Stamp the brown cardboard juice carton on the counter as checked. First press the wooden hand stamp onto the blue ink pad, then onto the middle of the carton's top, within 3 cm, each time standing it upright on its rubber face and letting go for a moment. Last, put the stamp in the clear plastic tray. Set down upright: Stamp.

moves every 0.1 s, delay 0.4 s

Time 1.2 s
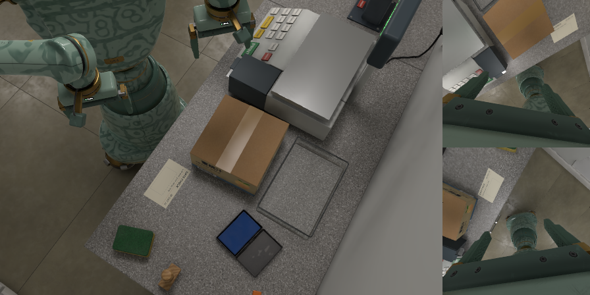C567 R440696354501600501403501476110e367645362 L507682389500600500403500476110e548643447

hold
R500502500 L500502500
R500507500e500504499 L500507500e501507499
R500515500e500509498 L500514500e501514498
R500521499e500515496 L500521499e501517499
R500525499501500500500e500518494 L500525499501500500500e500515500
R500524500e500519494 L500524500e500514501
R499521500e499518494 L500521500e499513502
R500521500e499520493 L500521500e498512503
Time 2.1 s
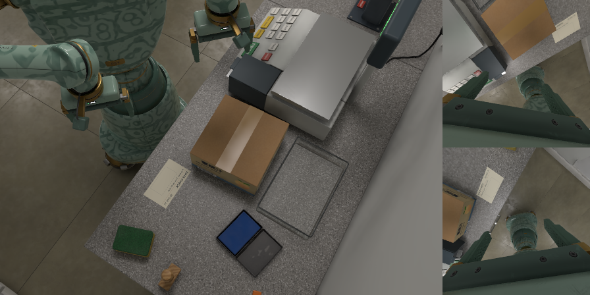C567 R440701354500600501403501476110e367647361 L507687389500600500403500476110e548646446

R500523501e500521493 L500522500e498511504
R500521501e500520493 L500522500e497511503
R499521501e500520493 L500524498501500500500e499514499
R499519500e500520493 L501524496502500501500e501518494
R500519500e500519493 L502525494502500501500e502521491
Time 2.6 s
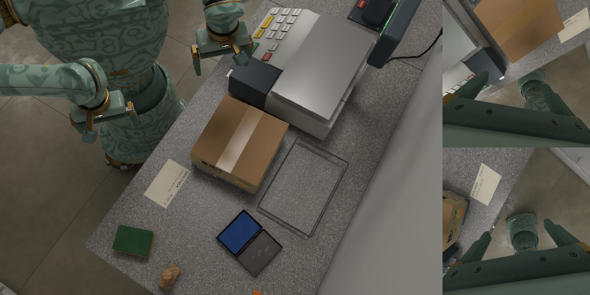C567 R440714354501600501403501476110e367657358 L508700388500600501403500476110e548654447

R500519501e500518493 L502526494502500500500e502522489
R500518502e500518493 L501526494503500500500e502523488
R500515502e500517494 L501523494503500501500e502522489
R500510501499500500500e500513495 L501516496e502518493
R499503502e500505498 L500507499e501509497
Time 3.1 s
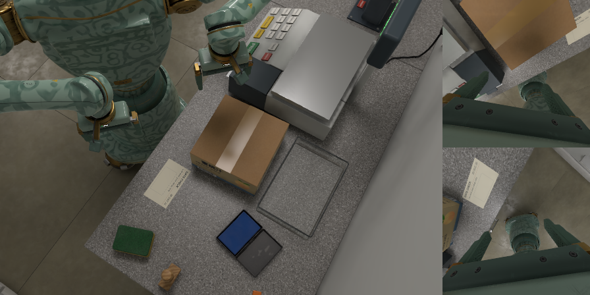C567 R440725354500600501403501476110e367668354 L508714386499600503403500476110e548663445

Re499498501
hold
R500501500 L500501500
hold
L500500499500500500496
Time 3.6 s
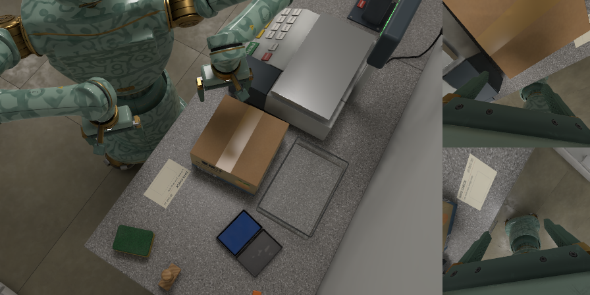C567 R440730354501600500403501476110e367675351 L509722383498600506403500476110e549672441

L497500493498500499500e500502494
L495501482495500499496e500505486
L491502468493500498500e499507474
L488502456490500497496e496509464
L486502450489500497500e492506462
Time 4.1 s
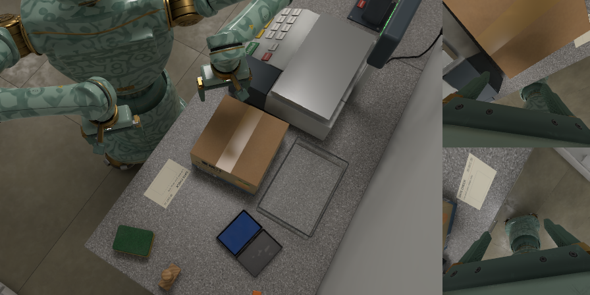C567 R440731354500600500403500476110e367675352 L509723383498600506403500476106e549672441

L485502447488500498496
L485502446488500498500
L485502445488500498496
L485502446488501497500
L485502446487500497496
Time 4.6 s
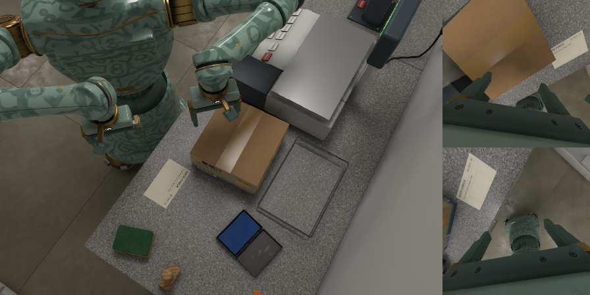C567 R440731354500600500403500476110e367675352 L503724362503600491403500476094e546675426

L485502447487500497500
L485502446488500497496
L485502446488500497500
L485502446487501497496
L485502447487501497500
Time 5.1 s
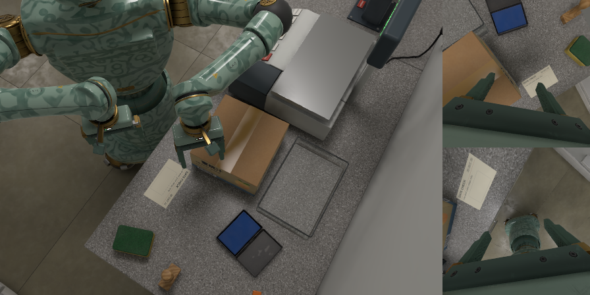C567 R440731354500600500403500476110e367675352 L495725333507595471403500476086e537675407

L485502447487500498496
L485503446487500498500
L485503446488500497496e465513476
L485503447488500497500
L485503448487500497496
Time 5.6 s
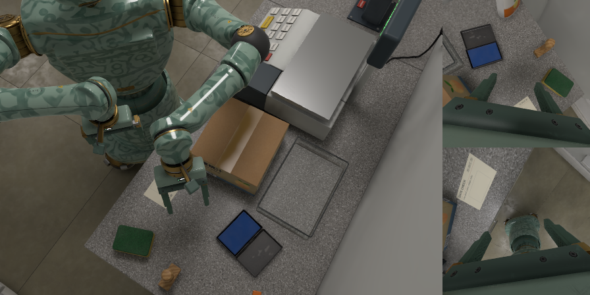C567 R440731354500600500403500476110e367675352 L487727304512587452403500476074e523681391

L487505453487500496500
L489505460487500496500
L492505472489501497500
L495504483492501498500
L498502492495500499500
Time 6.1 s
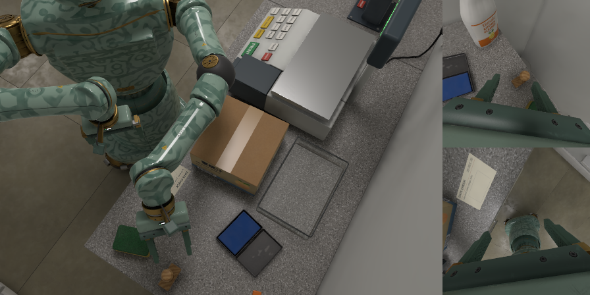C567 R440731354500600500403500476110e367675352 L479730276516575435403500476066e503690377

hold
L500499500
hold
L501500500500500500497
L501506500500500500497
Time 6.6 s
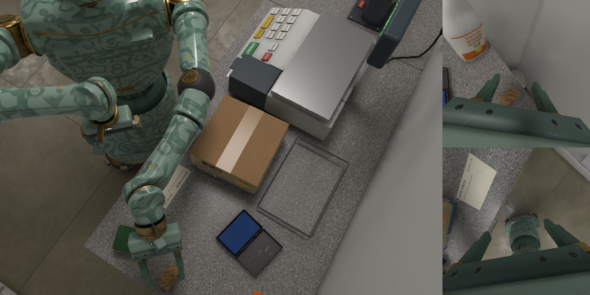C567 R440731354500600500403501476110e367675352 L476733265518565426403500476066e492697373

L500514500500500500493
L501523500
L501528499499501500490
L501524500
L500515501
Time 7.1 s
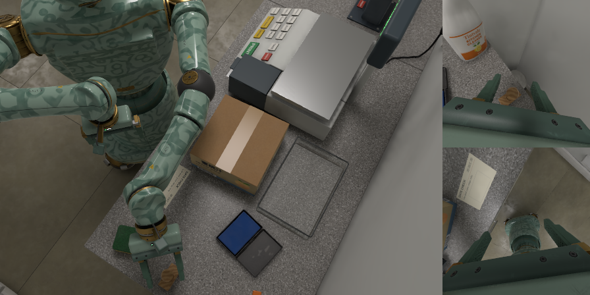C567 R440731354500600500403501476110e367675352 L476735264518565426403500476056e492698373

L500507501e499500500
hold
hold
L499499501500500500481
hold
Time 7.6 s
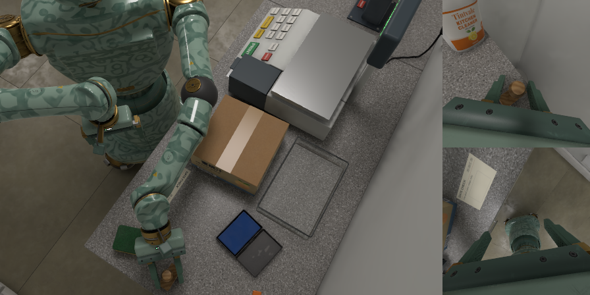C567 R440731354500600500403501476110e367675352 L477746264518564425403500477046e493704372

hold
hold
hold
hold
hold
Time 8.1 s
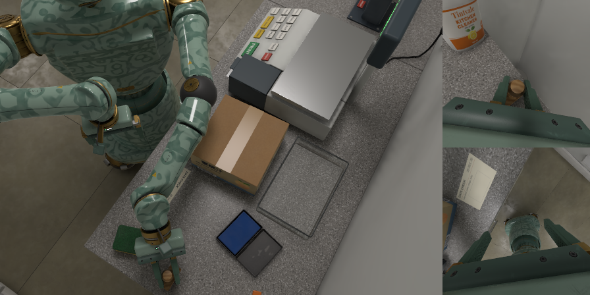C567 R440731354500600500403501476110e367675352 L477747264518564425403500477029e493703372

hold
hold
L500498501
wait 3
L501492502
L505485504
L515478510500499500500
L526476516500498500500
L536481522500496500500
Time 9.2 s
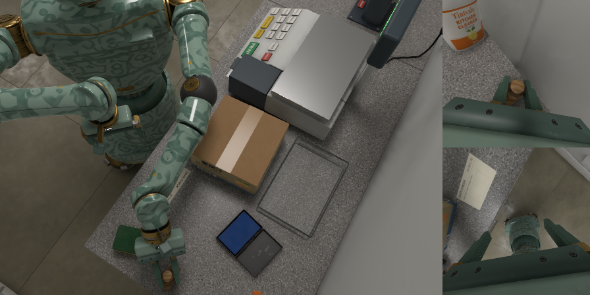C567 R440731354500600500403501476110e367675352 L477746264518564425403500477029e493703372

L542487526500495500500
L543493527501495500500e540486521
L544497527501495500500e537487523
L543500527500495500500
L543501526500495500500
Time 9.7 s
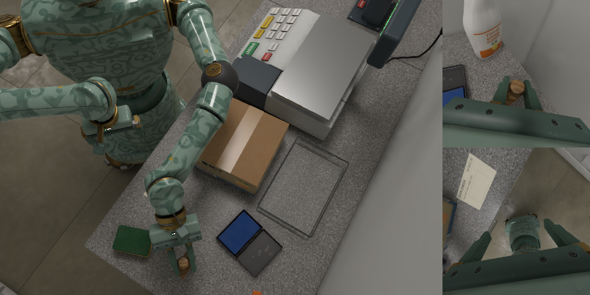C567 R440731354501600500403501476110e367675352 L489736272521564426404500473029e506695377

L538502523501495500500
L530503519501496500500
L521502513500496500500
L514501509500497500500
hold
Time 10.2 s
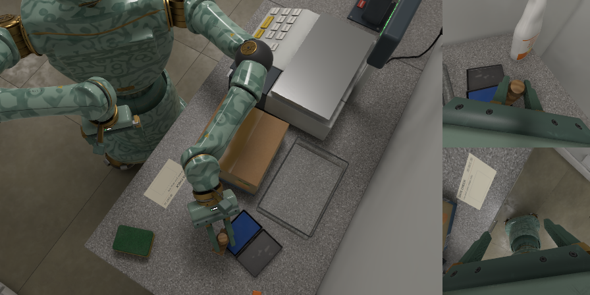C567 R440731354500600500403501476110e367675352 L512735286527564428406500465029e526690389

hold
hold
L500504501
L500510501
L499513501
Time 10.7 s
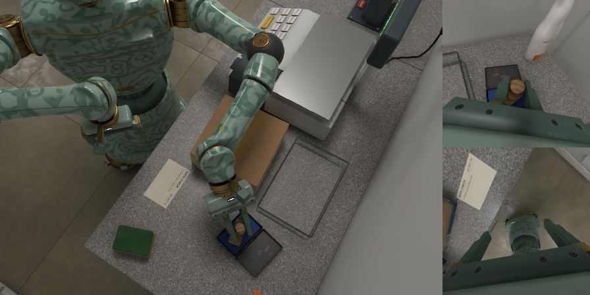C567 R440731354500600500403501476110e367675352 L521736291530564430408500460029e533691395

L499513501500499500500e498501498
L499510501e498501498
L499507501
L500505501
L500503501500500500524
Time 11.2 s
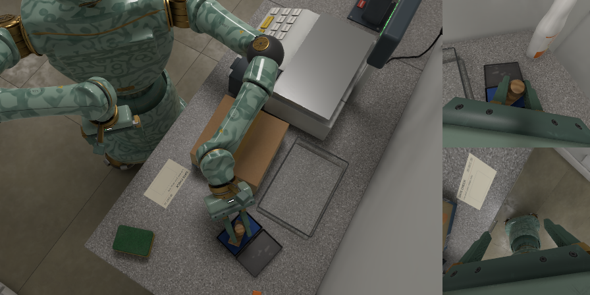C567 R440731354500600500403501476110e367675352 L520741291531564430408500460029e533693394

hold
hold
hold
L500498501501500500500
L500499501506500502500
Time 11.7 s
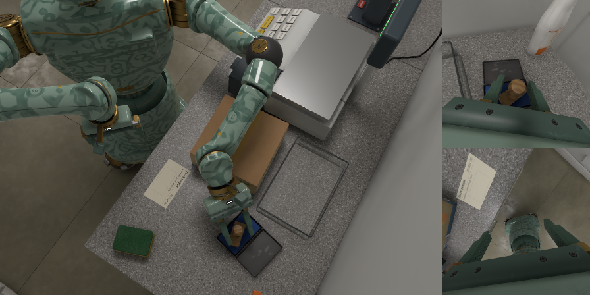C567 R440731354500600500403501476110e367675352 L520744291531564430409500460053e533694394

L499500502512500505500
L499500503515500507500
L498500504517500507500
L498500503518500508500
L498500503518500508500
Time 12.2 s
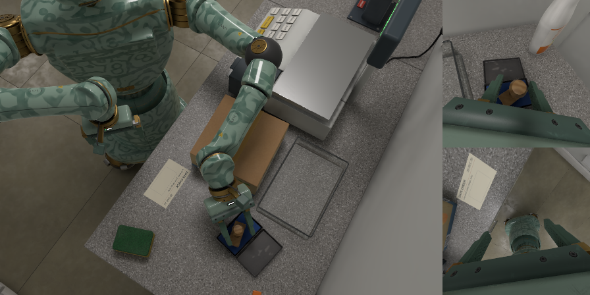C567 R440731354500600500403500476110e367675352 L520744291530569434409501459053e532693393

L498500503516500507500
L498499503514500506500
L499499502508500504500
L499499501
hold
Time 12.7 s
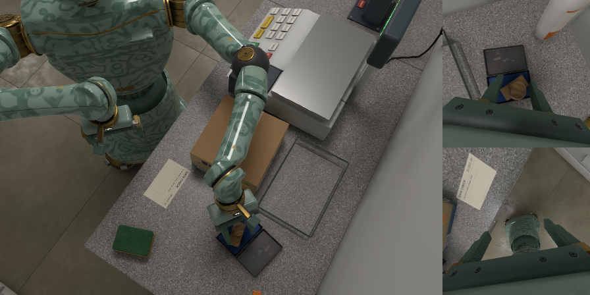C567 R440731354500600500403500476110e367675352 L520745293518590460408501460053e524693387

hold
L500499500500500500473
hold
hold
hold
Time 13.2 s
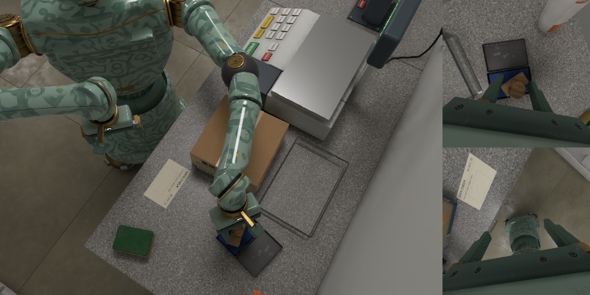C567 R440731354500600500403500476110e367675352 L519745293514594469408500460053e518695382

L500498501
L500491502
L500481504
L500467510
L501458518
L502458530e522471526
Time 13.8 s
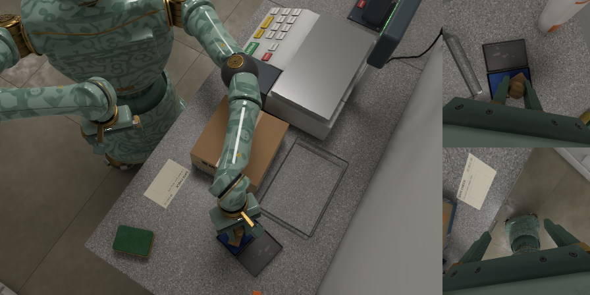C567 R440731354500600500403501476110e367675352 L519744293514594469408500460029e518695382

L502464540
L502473547
L502479552501500500500
L503486554
L503491555
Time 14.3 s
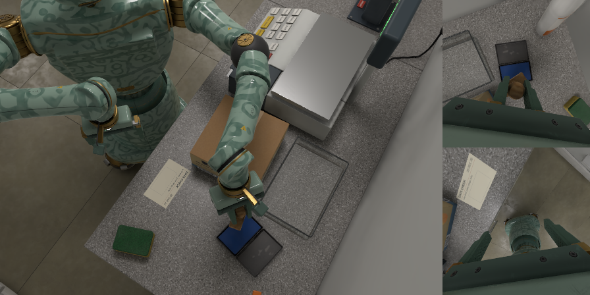C567 R440731354500600501403501476110e367675352 L520726303514594468408500460029e524685389

L503495556
L502498555
L502500549
L502502541
L501502530
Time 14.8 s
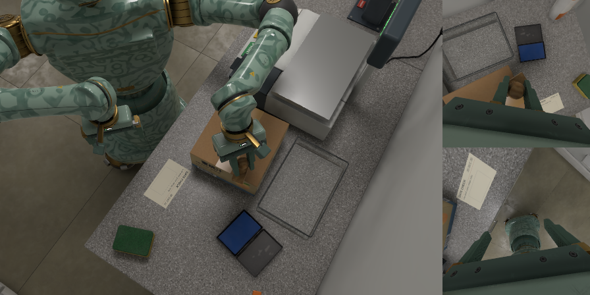C567 R440731354500600501403501476110e367675352 L521717330514594468408500460029e540677411

L500501520
L500501510
hold
hold
hold
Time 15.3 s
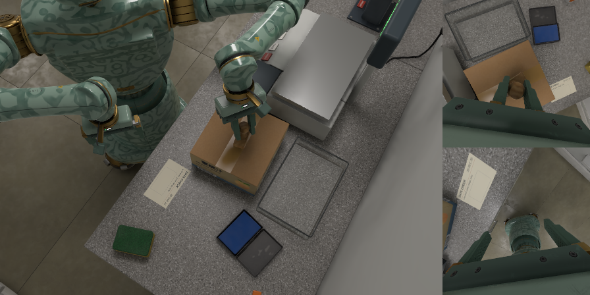C567 R440731354500600501403501476110e367675352 L522717352514594468408500460029e550680429

L500505501e499498501
L500510501e501502501
L500512501500500499500e502505500
L499513501e502505499
L499511501
